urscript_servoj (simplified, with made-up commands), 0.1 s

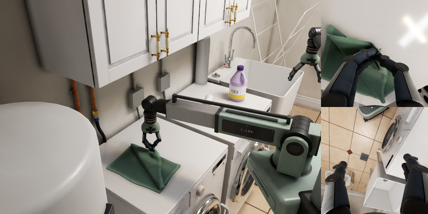R joints 2 112 143 0 -112 -70, 573 -184 286, 0 0 -100, 37 93 0, 126, tips 0 -75 146, 12 74 147, -12 74 147. L joints 53 87 208 0 -87 29, 429 670 45, 0 0 -100, -14 -99 0, 0, tips 0 10 146, 12 -4 146, -12 -4 147. Torso joints 663. Camera -710 767 931, 86 -11 -50, -13 -99 -1
right: servoj([0.0289, 1.9488, 0.143, 0.0042, -1.9485, -1.2188])
right: rq_move(0)
right: set_thumb([0.000, -0.075, 0.146])
right: set_index([0.012, 0.074, 0.147])
right: set_middle([-0.012, 0.074, 0.147])
left: servoj([0.9232, 1.5191, 0.208, 0.0036, -1.5200, 0.5105])
left: rq_move(255)
left: set_thumb([0.000, 0.010, 0.146])
left: set_index([0.012, -0.004, 0.146])
left: set_middle([-0.012, -0.004, 0.147])
set_torso([0.663])

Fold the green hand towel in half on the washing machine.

left: servoj([0.9789, 1.5790, 0.229, 0.0041, -1.5798, 0.6731])
left: set_thumb([0.000, -0.022, 0.126])
left: set_index([0.012, 0.019, 0.133])
left: set_middle([-0.012, 0.020, 0.133])
